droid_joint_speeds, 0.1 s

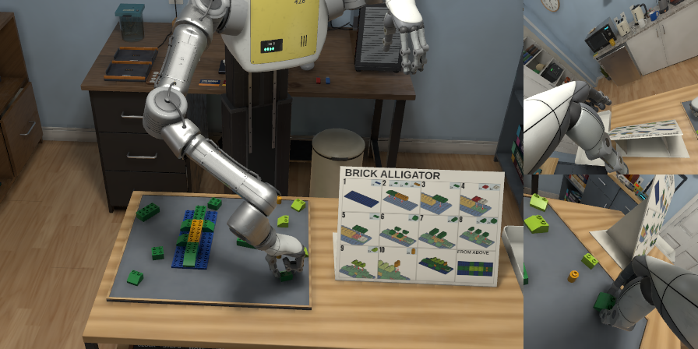R joints 60 46 -80 72 117 -45 -69, 663 -210 31, 0 0 -100, 7 100 0, 14, tips 15 29 134, 16 72 135, 7 47 79, -11 43 70. L joints 99 59 -61 126 80 -96 87, 578 97 552, 0 0 -100, -100 0 0, 104, tips 9 10 133, 25 -112 135, 6 -113 135, -11 -113 131. Torso joints 831. Base. Camera 1781 -711 1222, -76 29 -58, 36 93 1

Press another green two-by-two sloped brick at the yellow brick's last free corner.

[0.01, 0.02, 0.00, 0.03, 0.00, 0.00, 0.01, 1.00, 0.000, 0.000, 0.000, 0.000, 0.000, 0.000, 0.000, 0.001, -0.011, 0.000, 0.000, -0.012, 0.00, 0.00, 0.00, 0.00, 0.00, 0.00, 0.00, 0.00, 0.000, 0.000, 0.000, 0.000, 0.000, 0.000, 0.000, 0.000, 0.000, 0.000, 0.000, 0.000, 0.000, 0.000, 0.000, 0.00]
